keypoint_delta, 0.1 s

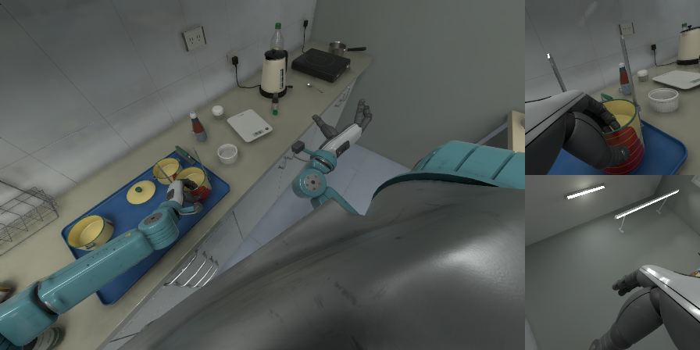R 204 295 406, 2 -6 100, 92 -39 -4, 96, tips 15 -12 123, 21 106 124, 4 106 125. L -238 552 304, 28 85 45, 57 23 -79, 26, tips 15 -26 125, 21 -68 126, 4 -67 125. Base. Head -34 56. Camera 1497, 0 83 56, 100 0 0

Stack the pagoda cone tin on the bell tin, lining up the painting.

R500500500 L500480499503501497497499503t500500500i500500500m500500500 B500500500
